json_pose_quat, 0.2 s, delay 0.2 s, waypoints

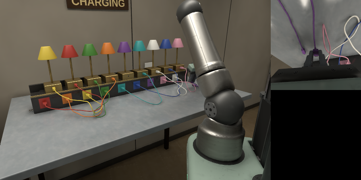R 110 -583 58, 24 -35 -90, 82 57 0, 17. Base. Camera 177 584 377, 24 -92 -32, -97 -25 -3
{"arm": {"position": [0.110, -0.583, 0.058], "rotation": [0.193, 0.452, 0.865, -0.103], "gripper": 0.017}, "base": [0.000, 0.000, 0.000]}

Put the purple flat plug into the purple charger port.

{"arm": {"position": [0.119, -0.558, 0.117], "rotation": [0.195, 0.456, 0.862, -0.104], "gripper": 0.000}}
